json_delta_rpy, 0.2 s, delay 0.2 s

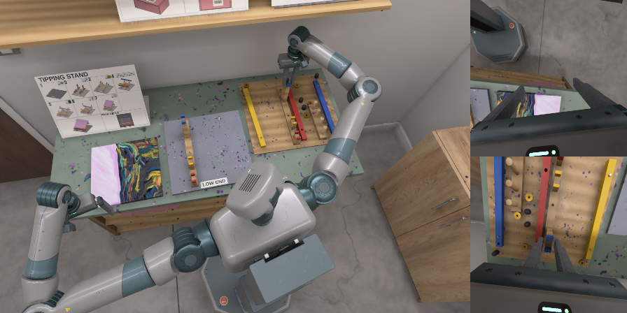R 629 -466 150, -1 0 -100, 27 96 0, 30. L 343 524 164, 0 0 -100, 0 100 0, 128. Base. Camera -135 187 1228, 41 -21 -89, -42 -91 1

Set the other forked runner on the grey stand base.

{"right": {"position": {"x": 0.2, "y": 0.1, "z": -21.3}}}
